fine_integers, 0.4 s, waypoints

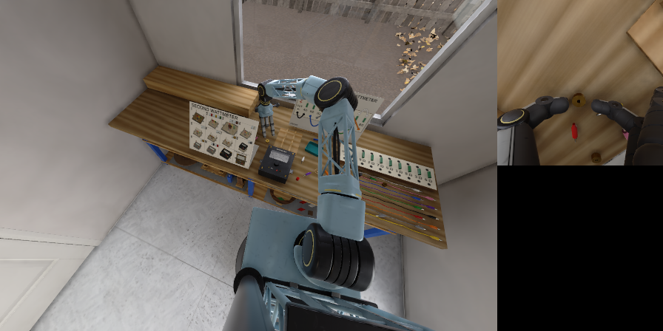R 858 280 777, -2 0 -100, -89 -45 2, 36, tips 0 -30 158, 30 125 157, 0 28 160, -30 122 159. Base. Camera 5 216 1663, 48 10 -87, 20 -98 0
85844,28034,77667,26668,-16400,-181,3558,0,-3047,15766,3034,12474,15699,0,2841,15987,-3034,12243,15906,0,0,0

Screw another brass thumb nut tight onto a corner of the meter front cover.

85849,28103,75865,26667,-16400,-182,3557,0,-3032,15774,3034,12407,15758,0,2938,16006,-3034,12537,15604,11,0,-4
